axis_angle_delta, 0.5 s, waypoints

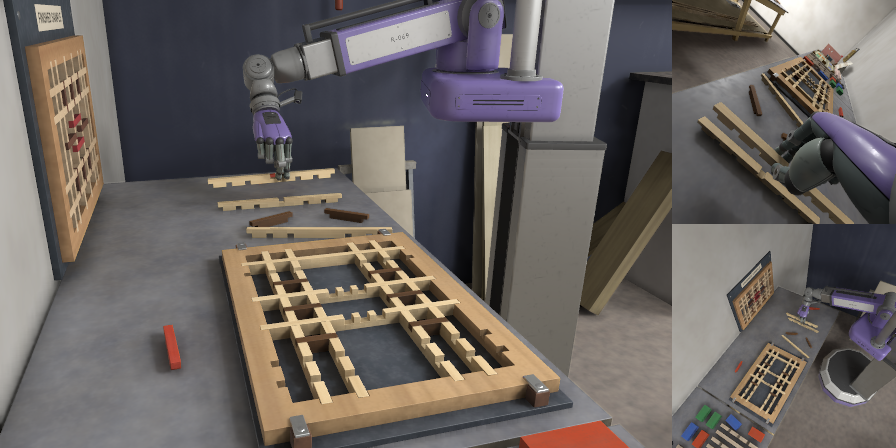R 476 274 877, -1 1 -100, -39 92 1, 7, tips 16 37 122, 24 60 122, 6 58 123, -8 28 64, -17 31 57. Base. Camera 293 1492 1202, 5 -94 -34, -100 -5 0

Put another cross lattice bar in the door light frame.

position: -7.4 18.0 0.0; rotation: 0.99 0.10 -0.11 1.5; gripper: 0.0; thumb: 0.2 1.7 -0.6; index: -0.1 -0.7 -0.2; middle: -0.1 -1.1 -0.5; ring: 0.0 0.0 -0.1; little: 0.1 -0.1 0.1
base: 0.0 0.0 0.0
